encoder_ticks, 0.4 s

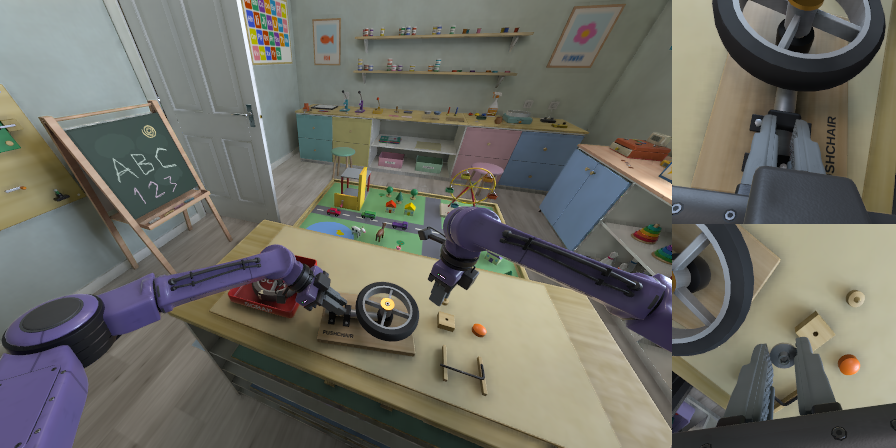R joints 103 67 85 114 -44 -115 -131, 454 -274 138, 1 0 -100, 60 -80 1, 22. L joints 88 34 80 94 -37 -57 -46, 483 -34 67, -15 -71 -69, -98 21 -1, 15. Torso joints 611. Base. Camera 134 -4 602, 80 -4 -60, -5 -100 0
3225,2806,3011,3348,1545,734,562,22,3050,2435,2960,3115,1627,1403,1527,15,611,0,0,2048

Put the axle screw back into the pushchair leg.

3219,2609,3064,3300,1601,710,504,0,3046,2427,2953,3107,1621,1404,1527,14,610,0,0,2048
